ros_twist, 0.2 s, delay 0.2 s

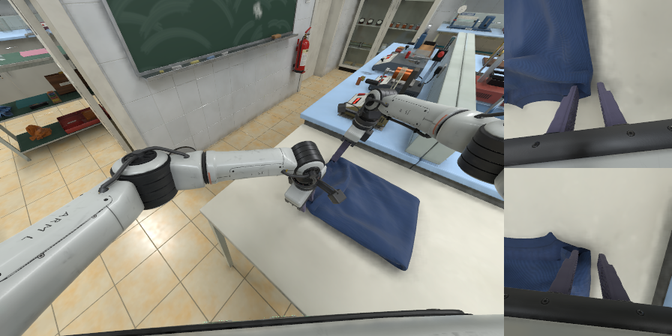R 642 -391 843, 13 7 -99, 71 -70 5, 36. L 429 -199 836, 14 -27 -95, -68 67 -29, 35. Base. Head -3 48. Camera 149 -4 1332, 67 -4 -74, -5 -100 0

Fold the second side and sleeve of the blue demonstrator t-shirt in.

right_twist: {linear: {x: -0.001, y: -0.001, z: -0.013}, angular: {x: 0.00, y: 0.00, z: 0.00}}
right_gripper: {position: 0.029}
left_twist: {linear: {x: 0.003, y: -0.004, z: -0.011}, angular: {x: 0.01, y: 0.00, z: 0.00}}
left_gripper: {position: 0.030}
cmd_vel: {linear: {x: 0.000, y: 0.000}, angular: {z: 0.00}}
head: {pan: 0.00, tilt: 0.00}
